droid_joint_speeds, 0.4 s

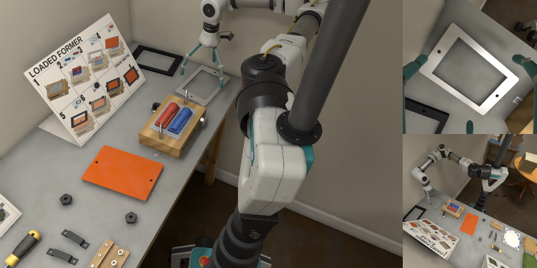R joints 79 125 -94 101 -85 74 84, 170 -650 69, -1 1 -100, 31 95 1, 175, tips 0 -98 198, 85 49 198, -85 49 197. Torso joints 348. Base. Camera 186 442 930, -2 -66 -75, -99 -7 9

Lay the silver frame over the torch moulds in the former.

[0.04, -0.03, -0.12, -0.07, -0.02, -0.09, 0.14, 0.00, 0.000, -0.006, -0.002, 0.004, 0.004, -0.001, -0.004, 0.003, -0.001, 0.002, 0.000, 0.000, 0.000]
